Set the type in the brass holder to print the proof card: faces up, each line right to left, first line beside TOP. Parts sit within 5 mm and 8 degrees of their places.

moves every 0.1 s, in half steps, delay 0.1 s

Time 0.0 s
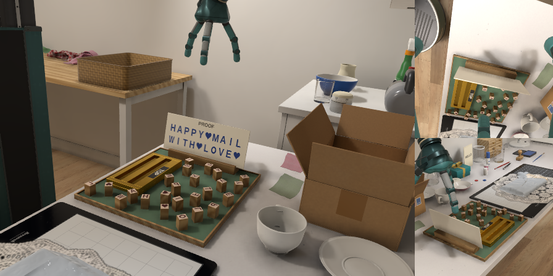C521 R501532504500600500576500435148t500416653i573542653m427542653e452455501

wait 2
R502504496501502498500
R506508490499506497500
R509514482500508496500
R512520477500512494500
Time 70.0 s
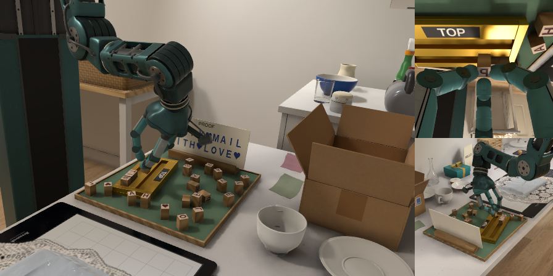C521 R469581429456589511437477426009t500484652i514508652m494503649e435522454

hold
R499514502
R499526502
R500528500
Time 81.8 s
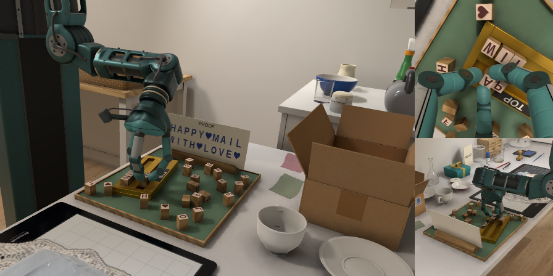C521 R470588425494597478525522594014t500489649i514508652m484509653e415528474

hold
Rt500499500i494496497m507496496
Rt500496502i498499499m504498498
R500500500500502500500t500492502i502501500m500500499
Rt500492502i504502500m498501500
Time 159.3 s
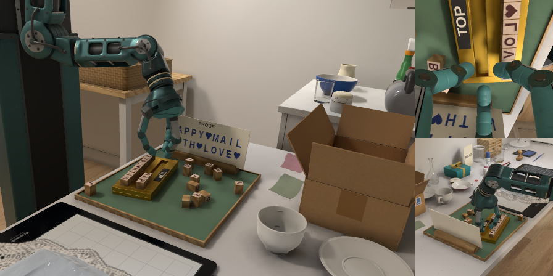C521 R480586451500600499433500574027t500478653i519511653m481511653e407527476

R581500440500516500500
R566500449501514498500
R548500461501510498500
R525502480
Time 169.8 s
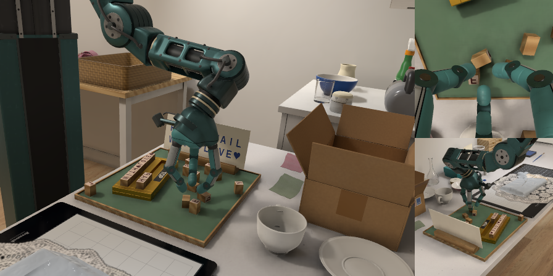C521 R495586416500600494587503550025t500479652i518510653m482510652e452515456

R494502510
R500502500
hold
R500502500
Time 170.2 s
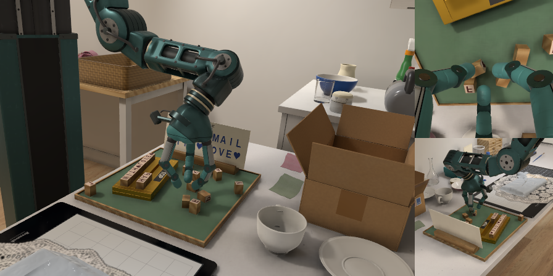C521 R494586418500600493588503548025t500479652i518510653m482510652e451516457

R500514500
R500528500
R501532498
R500530500t500502500i498499499m502499500
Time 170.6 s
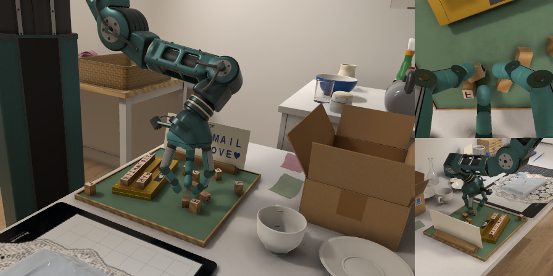C521 R494591418500600493588503548025t500479652i518510653m482510652e452515456

R500520500t500502499i496498498m503498499
R500510500t500504498i493496497m506497497
R500504500t500503501i497498501m503498501
R501502498t500500501m499500501
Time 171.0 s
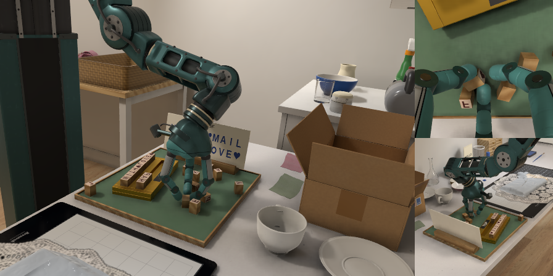C521 R494594418500600493588503548017t500482651i513507651m485508651e454514456

R501500498t500497501i499499501m497502501
R499496497t500502499i498499498m503498498
R499488497t500507497i492496496m509495496
R499480497501502498500t500508497i493496496
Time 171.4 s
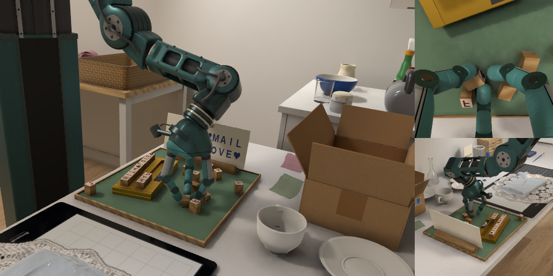C521 R494593417500600493588503548014t500482652i510506651m486508651e453514456

R498474495499518487500
R493472491498540473500i498499499
R489484485500558459500
R491496481503570450500
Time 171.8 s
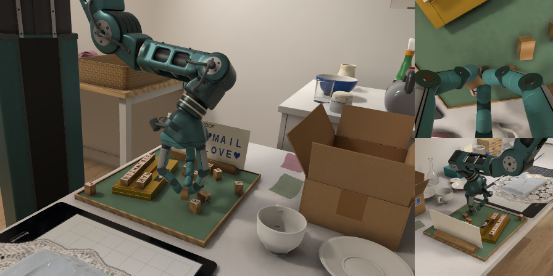C521 R494588415516598490596487524010t500483652i506503648m487508651e444519457

R489502480510574444500
R489502478518572440500
R489502478525570439500
R491502479530566439500
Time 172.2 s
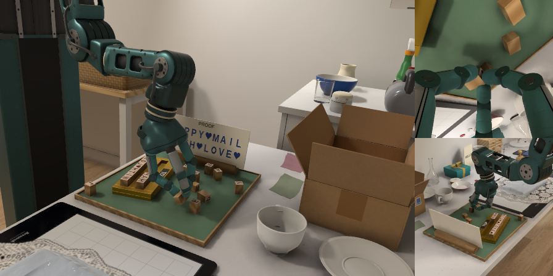C521 R492588410549585483580448470010t500483652i506503648m487508651e429524459

R491502481535560436500
R491502481540556434500
R491504481546550435500
R493504480550544436500
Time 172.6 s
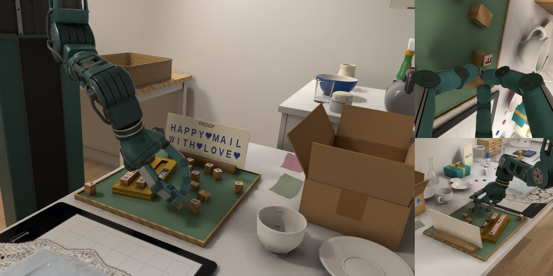C521 R491588406576561478529437428010t500483652i506503648m487508651e420526461

R494502482544534445500
R496502488533524457500
R499508493518512477500
R501514498
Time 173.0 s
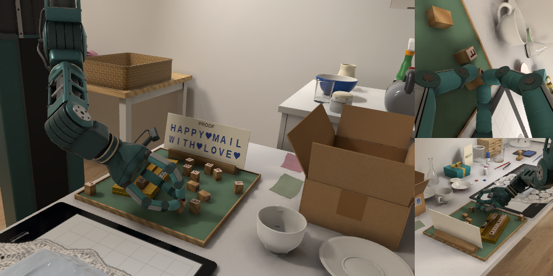C521 R490589403588541475496454411010t500483652i506503648m487508651e419525456

R502514501
R501510503
hold
hold
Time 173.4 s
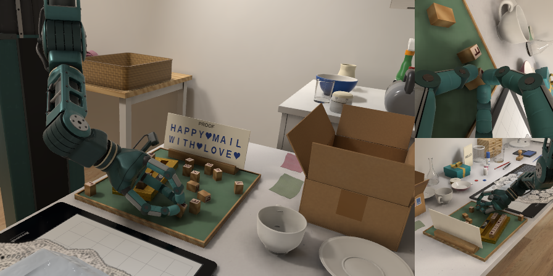C521 R490591403588541475496454411010t500483652i506503648m487508651e419525454

R500500500
hold
Rt500504499m505497498
Rt500501499m502499499
Rt500499500i501500500m499500500
Rt500499500i501501500m499501500
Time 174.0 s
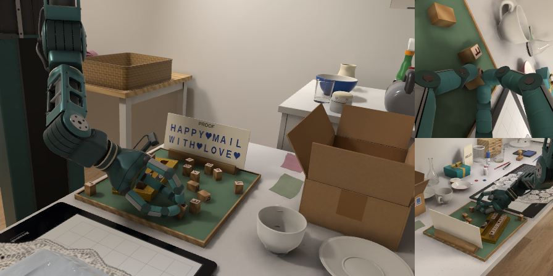C521 R490591403588541475496454411011t500482652i506503648m486508652e419525454

Rt500498500i502501500m498501500
hold
hold
Ri505503502
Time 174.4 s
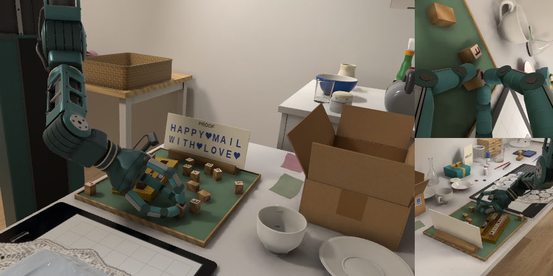C521 R490591403588541475496454411015t500480652i508504648m484509652e419525454

Ri507504502m499501500
R502500501i508504503
R503500499m499501501
Rt500500501i504502502
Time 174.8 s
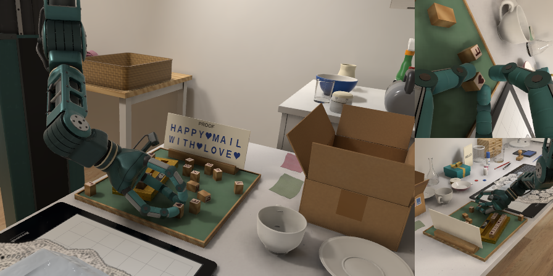C521 R491591403588541475496454411021t500480652i515509651m483510652e420525454

R503500499
hold
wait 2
R500498500
R500496500
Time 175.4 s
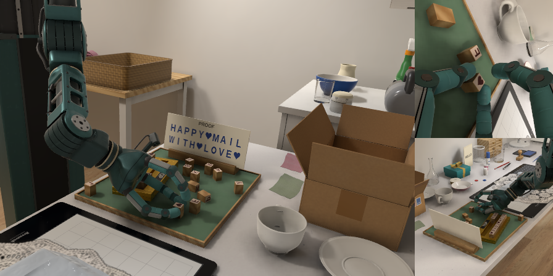C521 R491591403588541475496454411023t500480653i517510652m483510653e420525454

R500490500
R500484500
R500478500
R501474503504500502500t500499500i502501500m499501500
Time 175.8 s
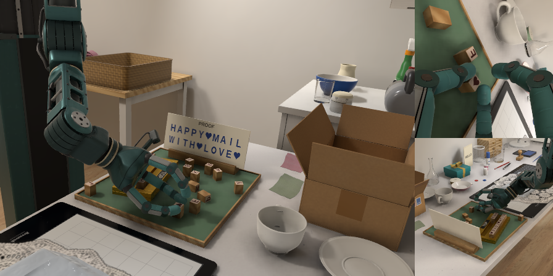C521 R491589403588541475496454411023t500480653i517510652m483510653e419525456

R513480510514506519500
R525490519528510537500
R532494526537516552500
R538494529540522560500
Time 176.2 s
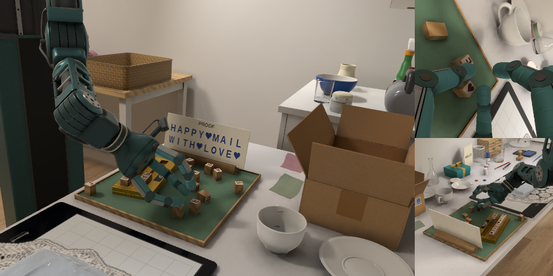C521 R494586405577560478499467406026t500479653i519511652m482511653e422525457

R540496529541526562500
R540498529539528563500
R540498529534530566500
R538500529530530564500
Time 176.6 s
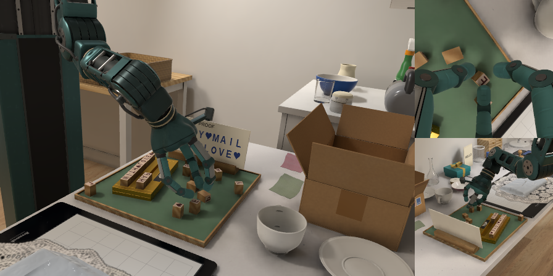C521 R502586412537592489489492401026t500479653i519511652m481511653e437519448

R531502526523526555500
R523506518516520541500
R511504511508510523500
hold
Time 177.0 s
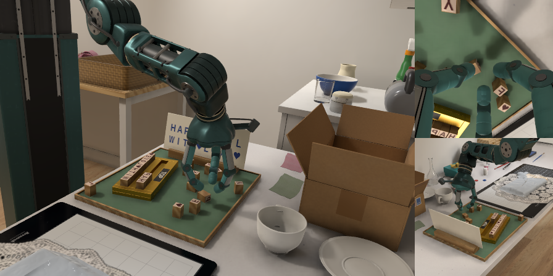C521 R507587417500600500474500404026t500479653i519511652m481511653e454507440

hold
hold
hold
hold
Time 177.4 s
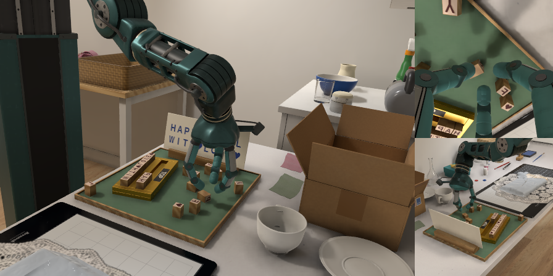C521 R507587417499600500473500404026t500479653i519511652m481511653e454508440

R500516500
R500532500
R501534498
R501528498t500501500i498499500m502499500
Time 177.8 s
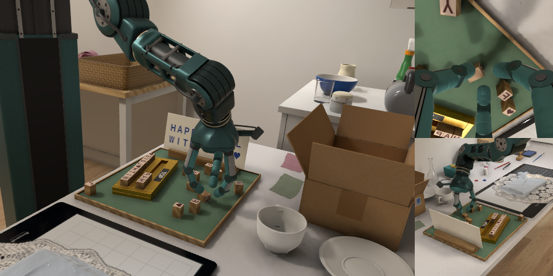C521 R507591418499600500473500404026t500479653i519511652m481511653e457504438

R501518498t500504498i496498498m504497498
R500510500t500503500i498499500m502499500
Rt500505500i497498500m504498500
R499502502t500499500m499500500
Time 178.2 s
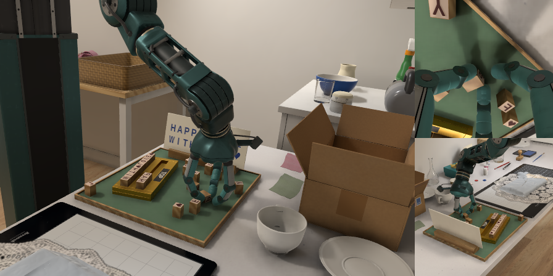C521 R507595417499600500473500404021t500481652i517510652m483510652e460501436

R499500502t500498500i497498501
R499498502t500503499i499499500m504498499
R500490500t500508498i495497497m508495497
R500480500499500497500t500509497i494496496m510494496
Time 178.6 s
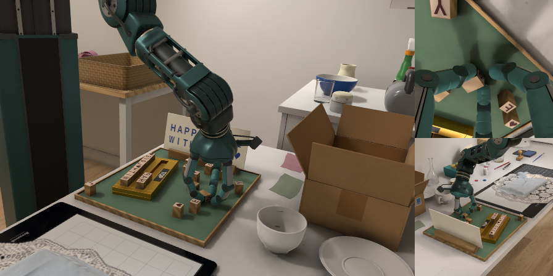C521 R507594418500600500473500404018t500482653i514508652m484509652e458503437

R502476501492498488500
R501476503487496479500
R502480505481492468500
R505490504470488453500
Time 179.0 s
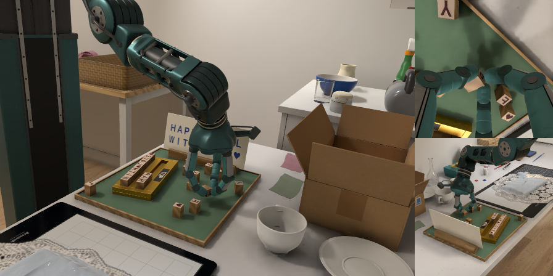C521 R507589418511599493475496403013t500483652i508505649m485509652e446515447

R508500506460486440500
R510504506453486435500
R511504505449486434500
R511504505449486436500
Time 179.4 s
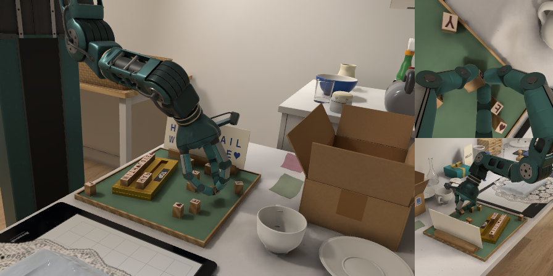C521 R511589418552580469479477405013t500483652i508505649m485509652e426526463

R512504503449490440500
R510506502457494452500
R506508500469496466500
R503514499483498482500
